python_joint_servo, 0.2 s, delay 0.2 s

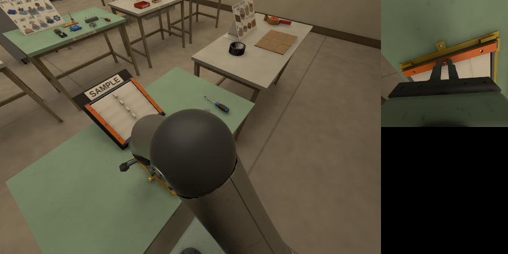R joints -87 35 -1 111 1 35 98, 72 481 51, 0 0 -100, 22 98 0, 16. Torso joints 530. Base. Camera -11 197 712, 45 38 -81, 64 -77 0
arm.servo_j([-1.517, 0.610, -0.014, 1.933, 0.011, 0.604, 1.713])
arm.gripper.move(0.016)
torso.move(0.530)
base.move(0.000, 0.000, 0.000)

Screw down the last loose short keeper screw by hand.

arm.servo_j([-1.345, 0.618, 0.201, 1.935, -0.212, 0.610, 1.032])
